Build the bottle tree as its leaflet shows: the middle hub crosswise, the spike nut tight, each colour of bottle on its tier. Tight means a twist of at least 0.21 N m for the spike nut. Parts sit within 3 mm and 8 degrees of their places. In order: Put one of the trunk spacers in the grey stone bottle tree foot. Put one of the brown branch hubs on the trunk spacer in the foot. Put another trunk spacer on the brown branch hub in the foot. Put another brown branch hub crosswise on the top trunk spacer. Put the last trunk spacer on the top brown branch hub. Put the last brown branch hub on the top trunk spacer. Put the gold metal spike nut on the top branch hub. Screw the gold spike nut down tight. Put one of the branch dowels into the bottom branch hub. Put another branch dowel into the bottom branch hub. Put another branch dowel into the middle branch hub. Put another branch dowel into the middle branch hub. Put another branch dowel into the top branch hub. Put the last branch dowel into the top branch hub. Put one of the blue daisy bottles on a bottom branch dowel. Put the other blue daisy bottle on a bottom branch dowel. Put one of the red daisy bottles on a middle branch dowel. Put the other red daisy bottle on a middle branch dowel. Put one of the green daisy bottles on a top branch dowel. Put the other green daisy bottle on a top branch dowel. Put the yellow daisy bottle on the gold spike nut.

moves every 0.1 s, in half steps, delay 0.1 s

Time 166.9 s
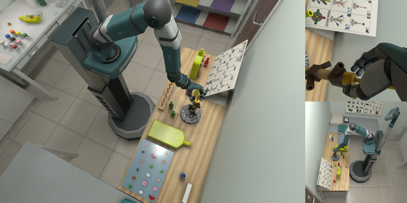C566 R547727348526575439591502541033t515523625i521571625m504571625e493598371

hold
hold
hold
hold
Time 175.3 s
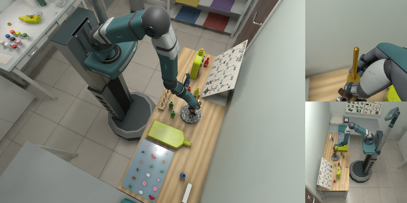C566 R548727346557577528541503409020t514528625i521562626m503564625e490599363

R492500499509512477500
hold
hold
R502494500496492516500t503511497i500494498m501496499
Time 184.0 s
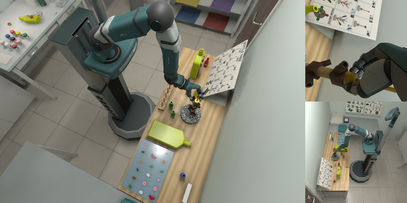C566 R547728348526575439592501540021t515529624i522564625m504565625e493599370

R512492487572572521500
R510492487571586510500
R506494487565594498500
R502496486560598485500
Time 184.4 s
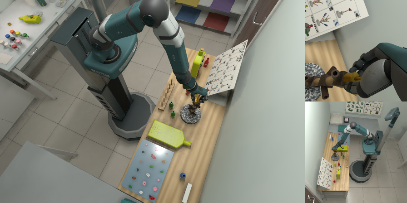C566 R548728347492598481599506492020t515529624i522564625m504564624e489593369

R495496487554598472500
R491498489549594459500
R487500490547588445500
R485504492542578434500
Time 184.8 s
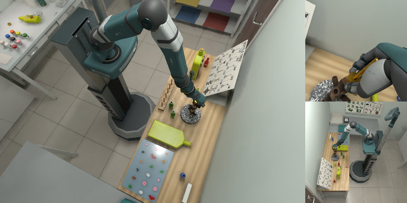C566 R548727347514596522572506431019t515529624i522562625m504565624e488594365

R484506496535562426500
R484506498526542433500
R490502499515522461500
hold
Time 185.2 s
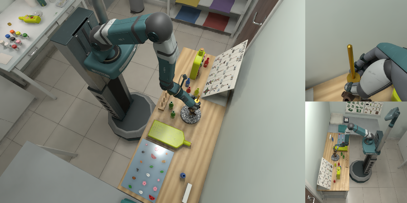C566 R547727346568568527535502406020t514529624i522563625m504565624e493605361

hold
R500494500494492515500t502512497i499494498m500497499
R504490500488482535500t501505499i500497499m500499500
R510486501480468552500t500499500i500501500m500501500
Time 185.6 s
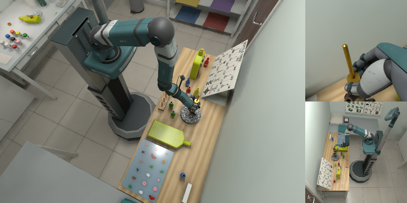C566 R547727346569567527534502406020t514529624i522563625m504565624e494606360

R512486501472450563500t500497500i500503500m500503500
R514488504462432566500t500497500i500505500m500505500
R513492506457416561500t500496499i500506500
R511494509452406551500
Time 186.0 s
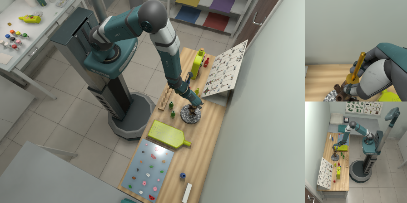C566 R548726346526593526562504422027t514525625i522566625m504568624e488594364

R507498513447402536500t501499500m500501501
R502500514443402522500
R496502516439404509500
R492506513432410494500
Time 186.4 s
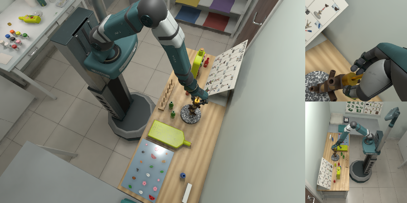C566 R548726347491599491598507479033t515522624i522570625m504570625e488592368

R490512513425418483500
R489516511425432473500i499501500m500501500
R489516509431450468500
R493510505456472477500
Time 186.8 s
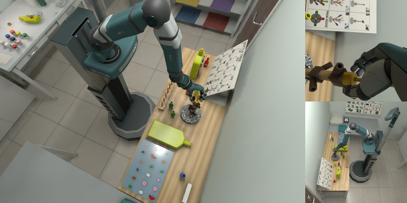C566 R547727347520579443593502536033t515523624i521570625m504570626e492597370

hold
hold
hold
Rt500506500i500495500m500494500
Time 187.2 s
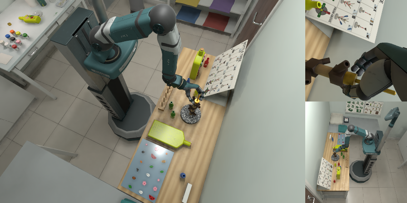C566 R547728348535564432588501547034t515522625i521571625m504571626e496603370

hold
R498500500t500505500i500495500m500494500
Rt500500499i500495500m500494500
Rt500501500i500499500m500498500
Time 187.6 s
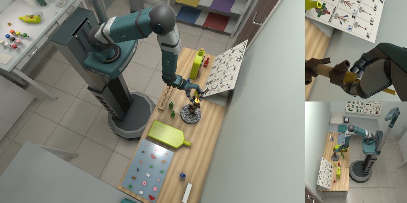C566 R547728348535565432588501547025t515527625i521567625m504566626e496603370

Rt500506499i500497499m500497498
Rt501512497i500494498m501496497
Rt501514496i500492497
Ri500493498m500495498
Ri500492498m500494498
R502500498506504503500
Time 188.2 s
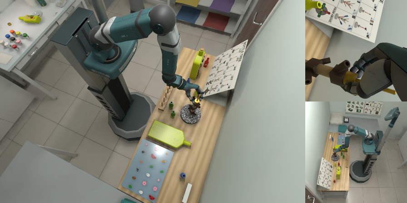C566 R547728348535565432588501547021t515529624i521565625m504566625e496603370

R504498498517510510500
R506494497534522518500
R509494493549536526500
R511492491561552525500
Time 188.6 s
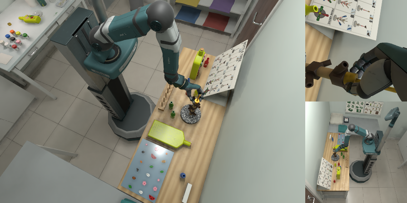C566 R547728348525575439592501540021t515529624i522564625m504565625e493599370

R511492489568568520500
R510492487567580512500
R506494487562586501500
R503496488556590488500
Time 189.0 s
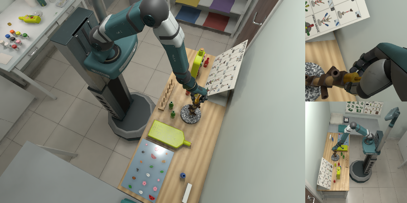C566 R548728347493597479600506495020t516529624i522563625m504564625e489593369

R497496488551592478500
R493498489548590467500
R491500491546586455500
R487502492541576446500i499496499
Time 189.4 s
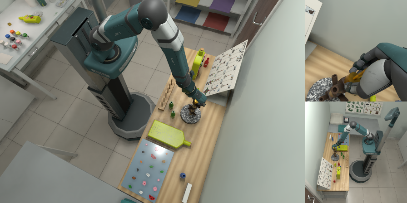C566 R548727347508598520577507436020t515529624i522562625m504564625e488594365

R486502496533562439500
R488502497524542450500
R492500497513520475500
hold
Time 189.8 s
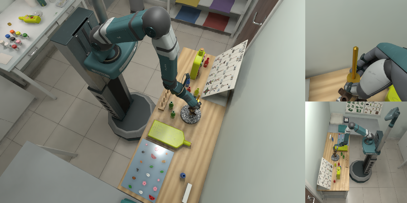C566 R548727346555579528542503409020t515528624i521563625m504564625e491600362

Rt503513497
hold
R500498500497494508500t502507499i500497499m500498500
R504494500492486519500t499500500i500501500m500500501
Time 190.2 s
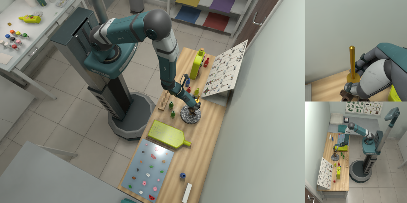C566 R548727346558576528540503408021t515528624i521563625m504564625e491601362

R506490501486474533500t499498500i500502500m500502500
R510488501479458546500t499497499i500504500m500505499
R511490505468440553500t500497499i500505500
R511494507460424550500
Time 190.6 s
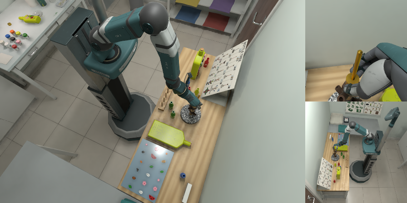C566 R548727346535590528555505417026t514525625i521565625m504566625e488595364

R509496509455414543500
R507498511452410533500i500502500m500501501
R503500512447408520500m500501501
R498502514443410509500
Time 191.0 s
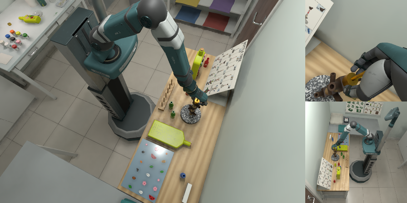C566 R548726346494600504592507461032t514523624i521570625m504570625e487593367

R494504513438414499500m500501500
R492510513431420488500
R491514511428432477500
R489516509431446468500
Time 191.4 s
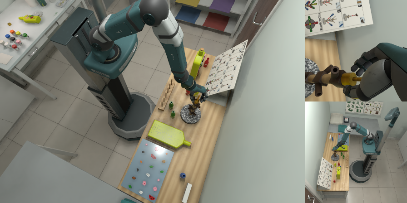C566 R548727347506590456597504522033t515523624i521571625m504571625e490594370

R489514507447464472500
R494508503474484485500
R498502500
hold
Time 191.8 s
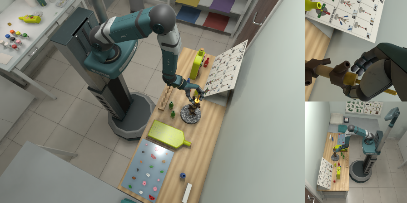C566 R547728348535565432588501547033t515523624i521571625m504571625e496603370

R500500498500500500500
hold
Rt501504500i500496500m500495500
R498500500
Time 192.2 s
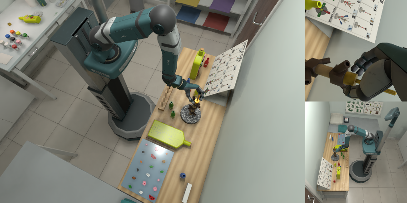C566 R547728348536564432588501547033t515523624i521571625m504571625e496603370

Ri500496500m500495500
Rt500503500i500496500m500495500
Rt500502501i500496500m500499500
Rt500498501i500499500
Rt500503499i500498499m500498499
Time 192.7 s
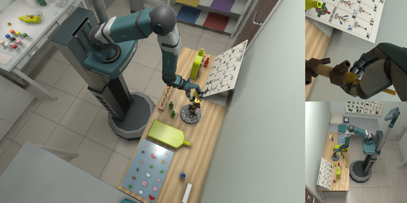C566 R547728348536564432588501547025t515526625i521566626m504566626e496603370

Rt501508497i500494498m500496498
Rt500506499i500496499m500497499
Rt500506499i499495499m500497499
hold
Rt500507498i500494499m500495499
R500498498507504505500
R502496498519510510500
R504494496534522518500
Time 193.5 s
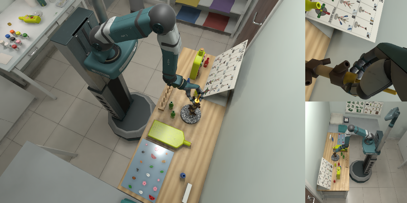C566 R547728348533568434589501545022t515528624i522565625m504564625e496602370

R507492493549536526500
R509492491561552525500t501509498
R509492489566568520500t501509498i499493498
R508492487567580512500t501508498i499494498
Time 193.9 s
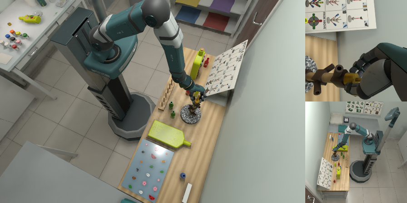C566 R548728347503592460598504517021t515528624i522564625m504564625e490595370

R506494487562586501500
R501496488556590488500t501509498i499494498
R495496487551592478500t501511497i499494498
R493498489548590467500t501512497
